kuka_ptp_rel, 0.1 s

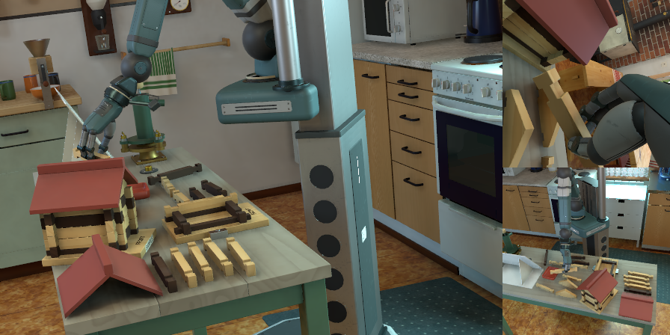R joints -47 25 132 -20 -36, 410 348 162, 38 -10 -92, 27 96 0, 12, tips 16 33 124, 23 61 125, 7 59 125. Torso joints 657. Base. Camera -647 1902 550, 37 -89 -24, -93 -36 -11

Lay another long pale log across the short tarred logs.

PTP_REL {A1 -3.10, A2 -2.13, A3 1.96, A4 1.03, A5 -1.14}
GRIP(0.0)
